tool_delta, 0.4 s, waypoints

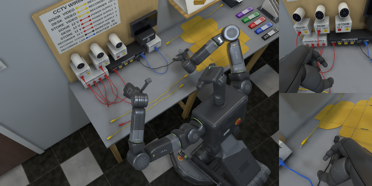R 216 1380 975, -59 69 41, 65 12 75, 16, tips 15 25 124, 15 68 125, 6 44 74, -10 40 66, -22 39 59. L -54 1191 627, 27 88 39, 81 0 -58, 17, tips 15 -25 124, 15 -70 125, 6 -43 74, -10 -40 66, -21 -39 59. Base. Camera 2246, -3 89 45, 100 3 0

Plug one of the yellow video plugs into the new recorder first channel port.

R513542505538496458499t500500500i500500500m500500500r500500500l500500500 L500500500500500500499t500500500i500500500m500500500r500500500l500500500 B500500500
